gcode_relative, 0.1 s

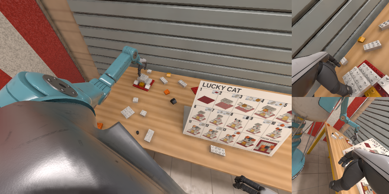R 343 -230 80, 3 17 -98, 17 97 17, 60, tips 15 10 125, 21 84 126, 4 85 125. L 558 524 77, 0 0 -100, -95 -31 0, 47, tips 15 -5 125, 15 -90 125, 7 -44 69. Base. Head 45 52. Camera 124 53 588, 43 43 -79, 71 -71 0

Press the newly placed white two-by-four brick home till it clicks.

T2 G91 G1 X5.1 Y1.6 Z-4.5 A0.0 B0.0 C0.0 S46.7
T2 M100 (middle) 0.0 -0.3 1.4
